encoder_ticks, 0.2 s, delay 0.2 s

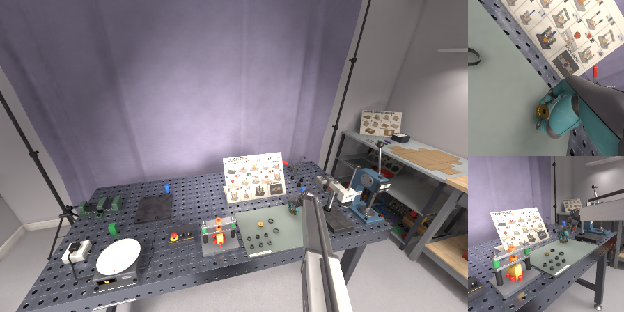R joints 25 80 300 23 -49 -52, 858 -303 875, 3 -13 -99, 97 24 -1, 23, tips 15 26 122, 24 64 123, 6 65 123, -8 30 74, -17 31 65. Torso joints 712. Base. Camera 45 159 1720, 88 -11 -47, -12 -99 0
2327,2958,300,2307,1496,1461,23,15,26,122,24,64,123,6,65,123,-8,30,74,-17,31,65,712,0,0,2048

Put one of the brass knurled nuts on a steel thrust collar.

2327,2963,299,2307,1490,1459,8,16,40,117,23,57,121,5,58,120,-8,29,68,-16,30,60,712,0,0,2048
